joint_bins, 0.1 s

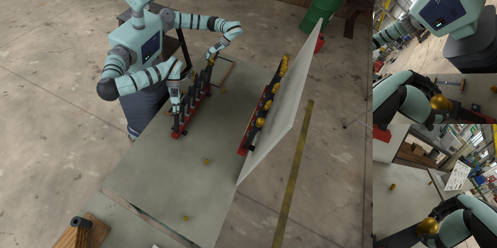R joints 99 80 -75 122 131 -139 173, 447 -302 257, 0 0 -100, 48 -87 0, 25, tips 12 21 104, 20 59 105, 5 58 105. L joints 78 48 -41 88 163 -125 -19, 446 118 256, 0 0 -100, 59 81 0, 25, tips 13 -20 105, 20 -58 105, 5 -58 105. Torso joints 265. Base. Camera 744 -801 1015, -23 49 -84, 88 48 4

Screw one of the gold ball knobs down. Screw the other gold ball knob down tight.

129 129 127 129 125 132 123 32 127 124 129 128 130 128 129 131 128 127 128 129 129 126 130 129 32 128 132 129 129 126 129 128 125 129 128 128 128 128
